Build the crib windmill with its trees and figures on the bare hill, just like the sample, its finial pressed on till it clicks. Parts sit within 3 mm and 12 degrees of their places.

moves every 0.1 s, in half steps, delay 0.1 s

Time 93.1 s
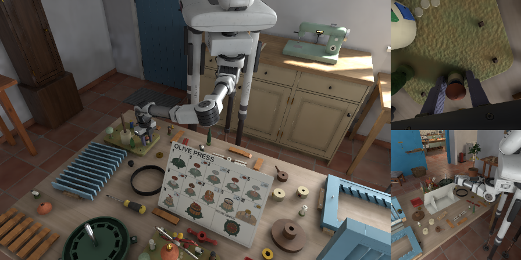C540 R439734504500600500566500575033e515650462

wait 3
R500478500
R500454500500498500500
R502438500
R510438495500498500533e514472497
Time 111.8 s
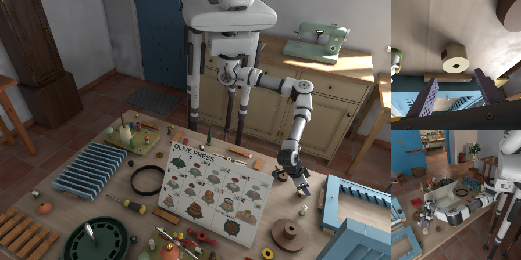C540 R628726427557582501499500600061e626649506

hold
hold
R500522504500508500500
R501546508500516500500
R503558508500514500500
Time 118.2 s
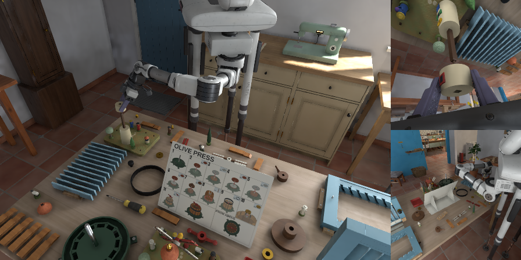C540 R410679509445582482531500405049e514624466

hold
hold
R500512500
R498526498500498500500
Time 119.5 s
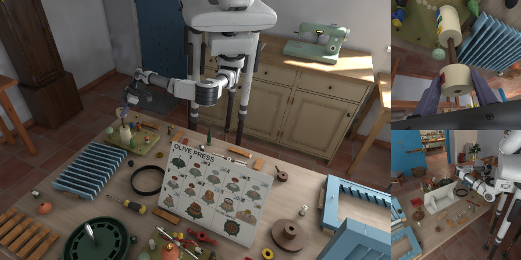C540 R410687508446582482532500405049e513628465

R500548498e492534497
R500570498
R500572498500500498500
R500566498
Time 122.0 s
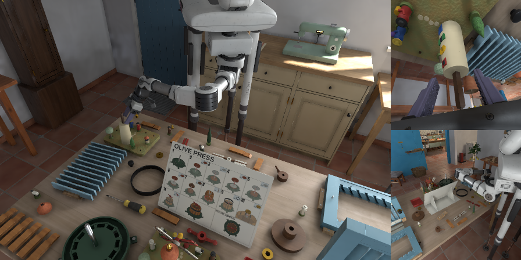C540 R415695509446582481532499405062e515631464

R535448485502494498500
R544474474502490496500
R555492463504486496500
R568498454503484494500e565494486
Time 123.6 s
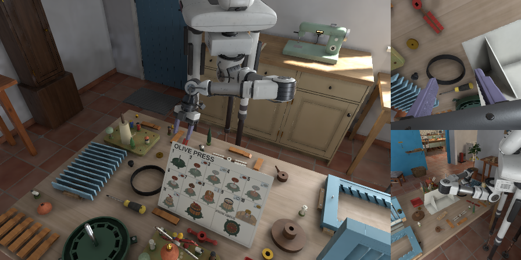C540 R494688465481594472583500445062e595626474

R630502450509470493500
R631500454509468493500
R633500458512468495500
R633500462512470495500
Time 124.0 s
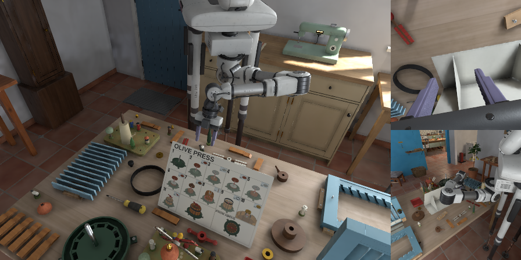C540 R521688455490597476593500464062e614627491

R634502470512470495500
R634502476512470495500
R637500482510470497500
R638500490510470497500
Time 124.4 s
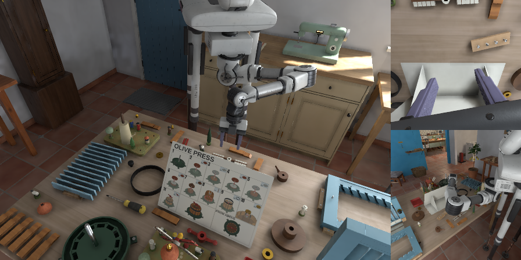C540 R549688450497598482599500485062e626629510

R638500496512470499500
R637502500512470499500
R637510500510472499500
R635520502510472499500
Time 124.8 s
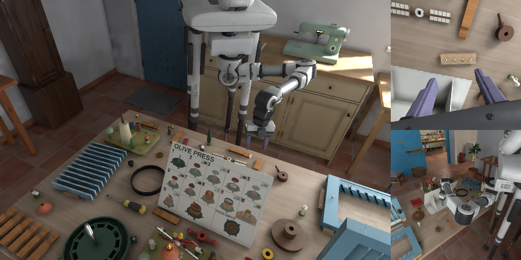C540 R577689450500599490600501505062e633631527

R629536501512472501500
R620552499510474501500
R606578501508478501500
R588598500506482499500
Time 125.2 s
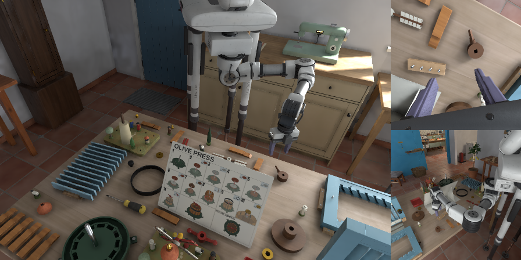C540 R604702451500600498597501525062e635637536

R564614500506486499500
R542618498504490500500
R520602498
R508574499
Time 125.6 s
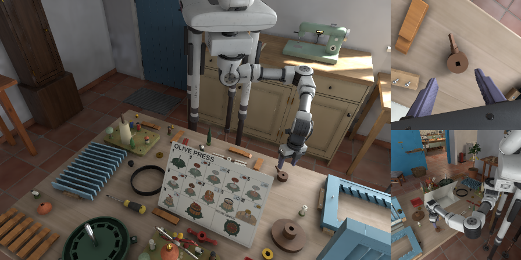C540 R611722451500600500595500531062e636648536

R500538500
hold
hold
R500500500
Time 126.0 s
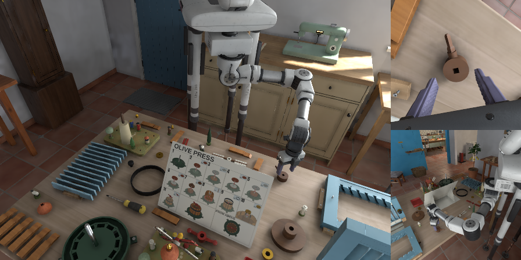C540 R611727451500600500595500530062e636650536

hold
R500514500
R500540502
R500556504e498536498
R500556502
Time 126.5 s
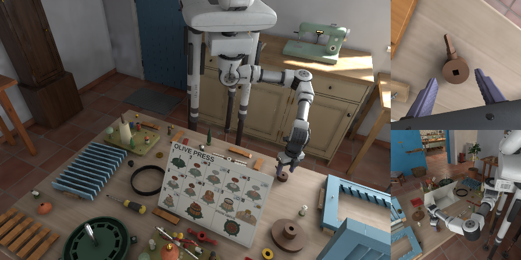C540 R612734451500600500595500530062e636654535

R500538502
R500518500
hold
hold
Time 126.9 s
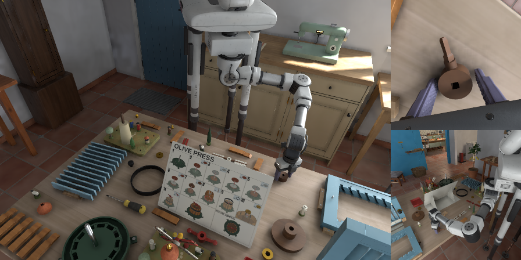C540 R612739451500600500595500530062e635657535

R500500500500498500483
hold
R500500500500500500500
hold
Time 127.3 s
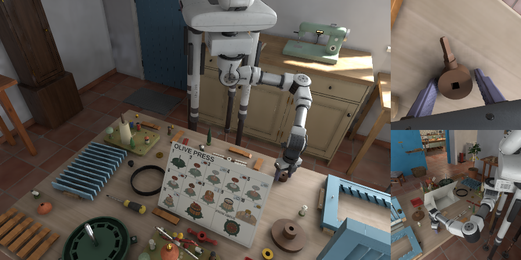C540 R612739451500600500595500531048e635657535

hold
hold
R500500500500500500495
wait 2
R500468500
R500434500
R500396500
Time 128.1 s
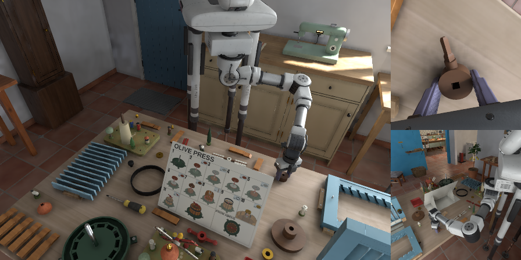C540 R612733451500600500595500531048e636653536

R496378502
R488366505500502500500e499434508
R477366508e497438508
R457372514500506500500
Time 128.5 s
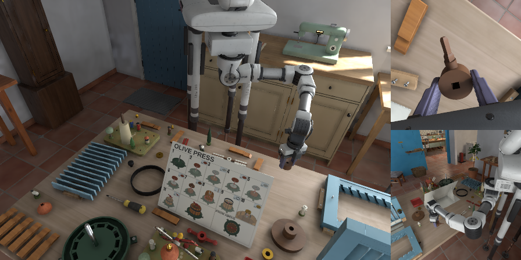C540 R610710452500600500595500530048e636640538

R439382517502508500500
R416400523502510500500
R398420529500510502500
R385444534500512502500
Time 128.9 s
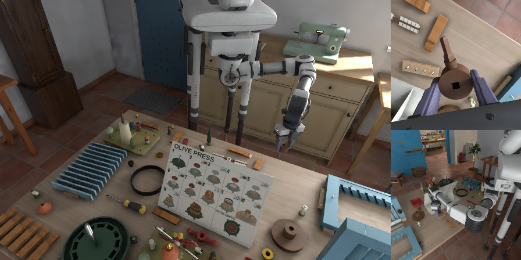C540 R596687455501600500597499525048e634629537

R375462537502514502500
R369480538502516500500
R367494538500516500500
R367500538500514502500
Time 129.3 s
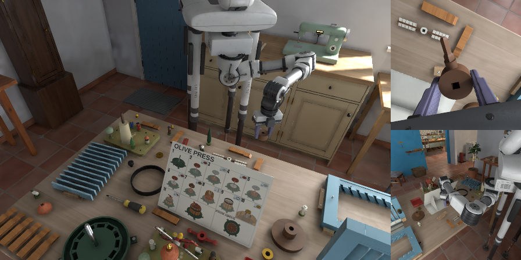C540 R568680464501600500599499514048e631623528

R367500538500514502500e467472419
R365502538500514502500e456468408
R365502538500516502500e448490390
R365502538502516502500e439508375
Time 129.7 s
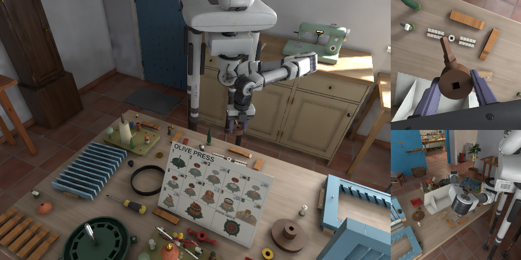C540 R544680471501600499600499506048e622618510

R367502538502514502500e419498375
R367502538500514502500e403496378
R367500538500514502500e393506381
R365500538500516502500e376504388
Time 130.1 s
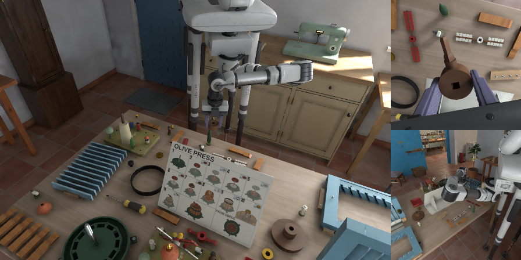C540 R517680478501600500600499495048e604618485

R367500538500516502500e363496404
R367500538500514500500e356514410
R367500538500514500500e349518425
R367500538500514502500e351506447
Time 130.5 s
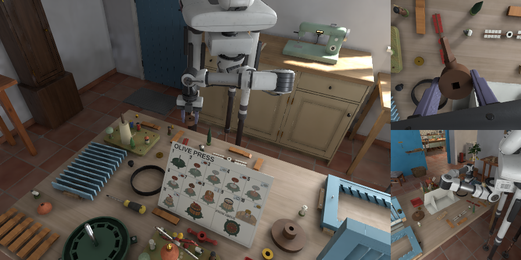C540 R490680486501600500599499485048e574620466

R367500538500516502500e351490469
R367500538500516502500
R367500538500514502500
R367500538500514502500
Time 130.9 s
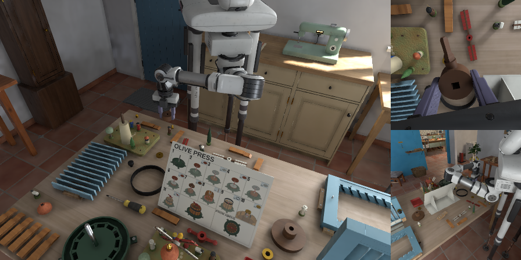C540 R463680494501600500597499474048e544618462

R367500538500514502500
R367500536500516502500
R369500536500516502500
R371500535500514502500
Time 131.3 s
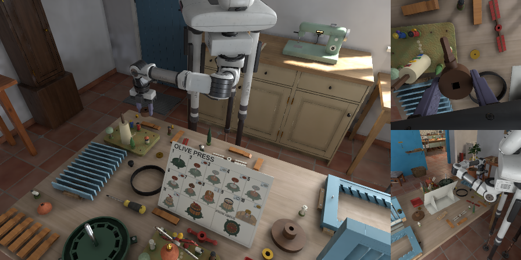C540 R436680501500600500593500464048e516620467

R374500533498512502500
R398500525498512500500
R425500519
R462500507500504502500
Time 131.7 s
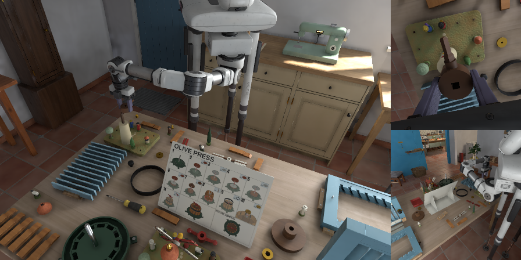C540 R414680508501600500590499456048e496623476

R486498499
hold
R500500498
hold
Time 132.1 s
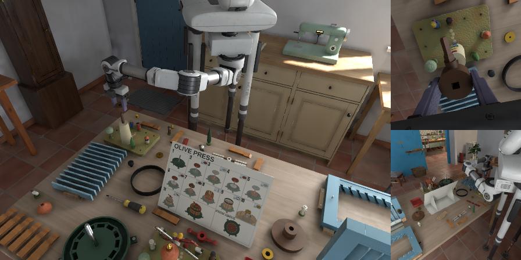C540 R410680509500600500590500456048e495623477

R500508498
R500520496
R499530494
R500530496
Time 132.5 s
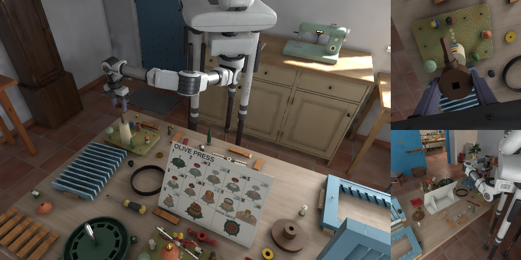C540 R410683508500600500590500456048e495625476

R500526498
R500524500
R500518500
hold
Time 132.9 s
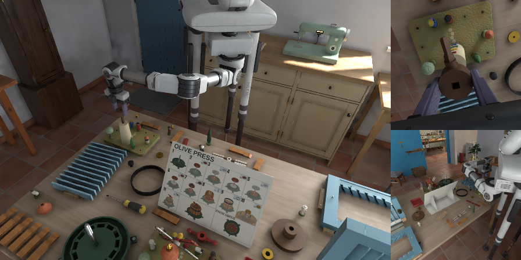C540 R410688508500600500590500456048e495627476

R500502498
hold
hold
R500524498
R500546498
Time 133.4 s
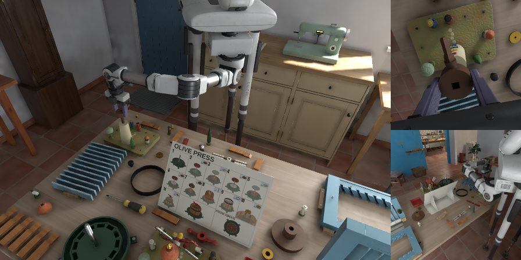C540 R410690508500600500590500456048e495628475

R500556498
R500550498
R500540498
R500528498
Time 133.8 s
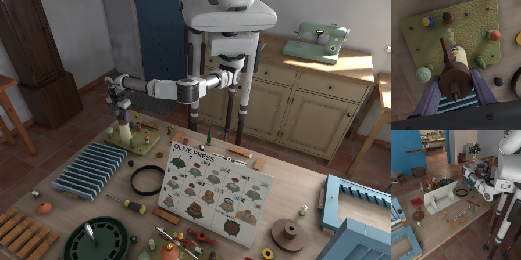C540 R410700508500600500590500456048e494633475

R500514498
hold
hold
R500502498500502502510
hold
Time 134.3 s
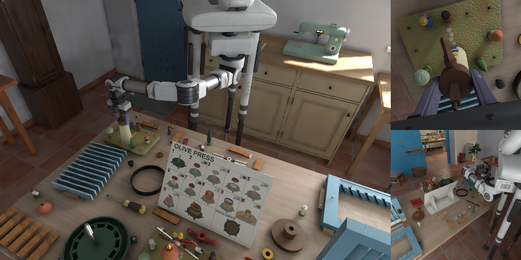C540 R410702508500600500589500455048e494634475

R500502498500500500500
hold
hold
hold
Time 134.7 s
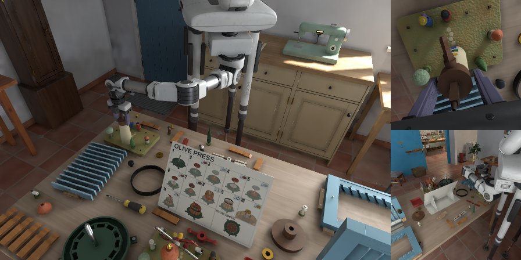C540 R410702508500600500589500455058e494634475

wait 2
R500478500
R500454502500500500481
R500430502
R502424502
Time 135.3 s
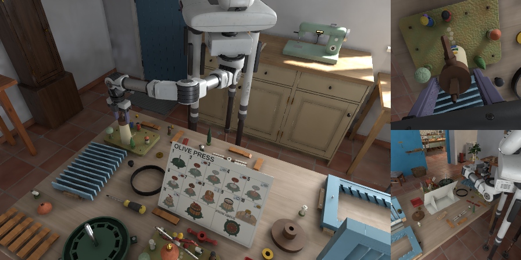C540 R410696508500600500589500455058e494630475

R506434497500496500500
R517454490500492498500
R544470476500482498500
R573478461500472500500
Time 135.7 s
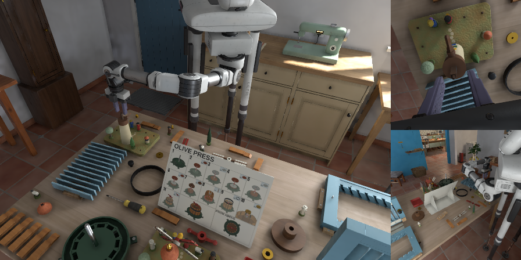C540 R413684507500600500591500459039e499624474

R598486449500462500500
R612490444500456500500
R617494442500452498500
R619498439502452498500e627494465
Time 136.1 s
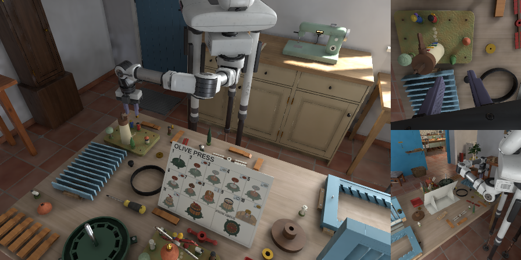C540 R433681497499600499599501485039e521619465

R621500437502452498500e630512469
R621500437500452500500e633512480
R619500439500452500500e636502494
R619500439500452498500e633492508
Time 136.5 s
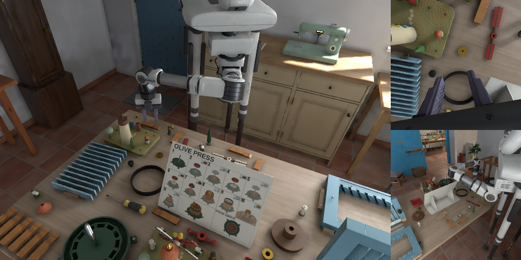C540 R457681484499600500598501519039e548621461

R617500440500452498500
R619502439500452498500
R619500439500452500500
R619500439500454500500
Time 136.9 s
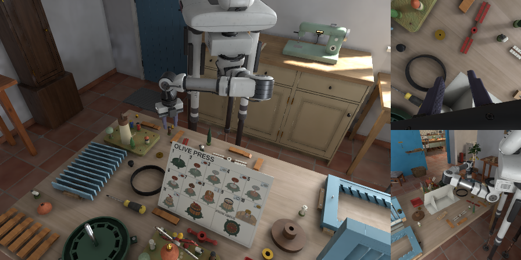C540 R481681472500600500586500550039e575620466

R617500440500454498500
R617500440502452498500
R617500440502452498500
R619500439500454500500
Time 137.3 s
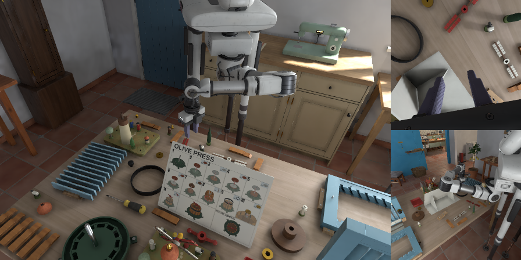C540 R508681458500600501562500579039e597620478

R619500439498454500500
R617500440500452500500
R617500440500452498500
R617500440500452498500
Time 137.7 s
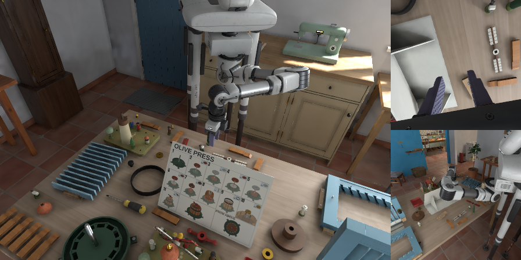C540 R530681448499600500537500593039e611622491

R619500439500452498500
R619500439500454500500
R619500439500454500500
R617500438500452500500
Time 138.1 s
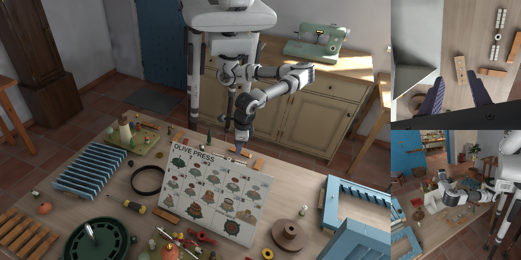C540 R554681436499600500504500600039e619623500

R617500438500452498500
R617502440500454498500
R617502440500454498500
R617506440500452500500
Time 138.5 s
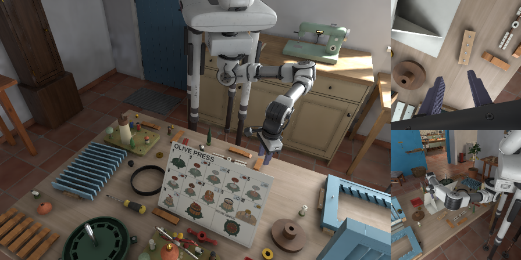C540 R578681423500600501471499596039e621624503

R615516440498452500500
R613530440498454498500
R608550444500458498500
R596568447500462500500
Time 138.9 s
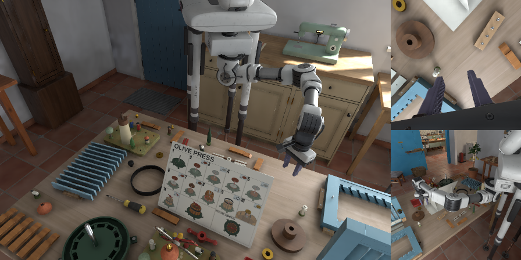C540 R602685412500600500441500581039e620629499

R580590455500468500500
R563608464498474498500
R544620476498482498500
R527620484498488498500
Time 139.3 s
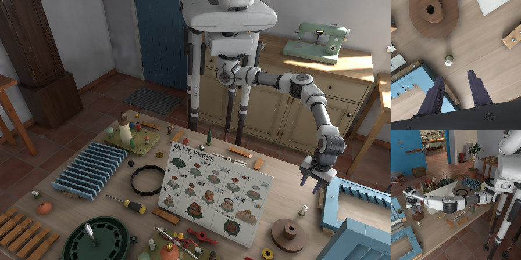C540 R618704404500600500425499566039e618640493

R511600489500494498500
R503574494
R500538498
R500514500
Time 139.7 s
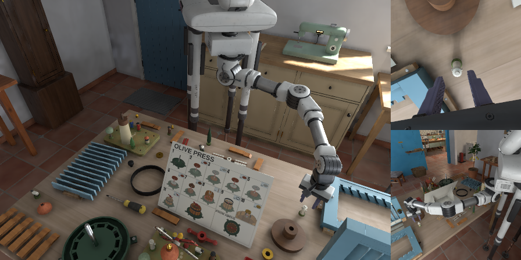C540 R621722402500600501423500563039e617649491

hold
hold
hold
R498512502500514502500
R499528506498526502500
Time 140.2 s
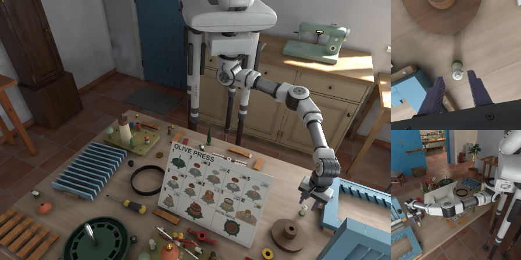C540 R621723402500600500423500564039e617649491

R501554506498522500500
R500572502
R500568500
R500552500
